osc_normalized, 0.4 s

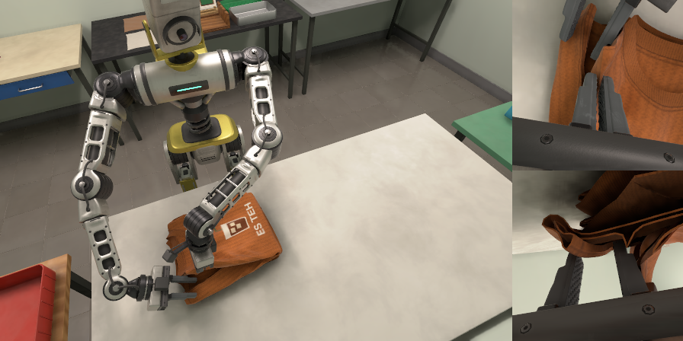R 569 -133 63, 12 87 -47, -99 15 2, 33. L 534 -97 117, 12 -22 -97, -98 -17 -9, 5. Base. Camera 862 19 912, -61 14 -78, 27 96 -4

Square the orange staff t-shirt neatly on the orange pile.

[-0.001, 0.008, -0.008, 0.000, 0.000, 0.000, 0.40, 0.000, 0.000, 0.000, 0.000, 0.000, 0.000, 0.96, 0.000, 0.000, 0.000]
